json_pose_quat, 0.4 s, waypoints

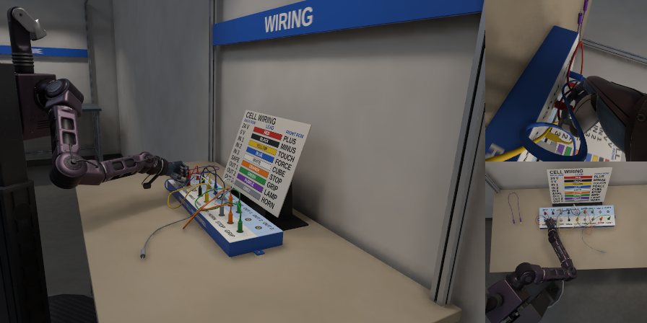R 304 -517 64, 32 -83 -46, 93 36 1, 1, tips 12 29 90, 15 48 91, 6 38 52, -8 37 46, -18 35 42. Base. Camera -818 -1207 481, 89 38 -25, 40 -92 3
{"arm": {"position": [0.304, -0.517, 0.064], "rotation": [0.429, 0.488, 0.703, -0.290], "gripper": 0.001, "thumb": [0.012, 0.029, 0.090], "index": [0.015, 0.048, 0.091], "middle": [0.006, 0.038, 0.052], "ring": [-0.008, 0.037, 0.046], "little": [-0.018, 0.035, 0.042]}, "base": [0.000, 0.000, 0.000]}

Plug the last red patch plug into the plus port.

{"arm": {"position": [0.303, -0.518, 0.057], "rotation": [0.425, 0.488, 0.705, -0.292], "gripper": 0.000, "thumb": [0.017, 0.048, 0.079], "index": [0.020, 0.030, 0.079], "ring": [-0.009, 0.037, 0.046]}}
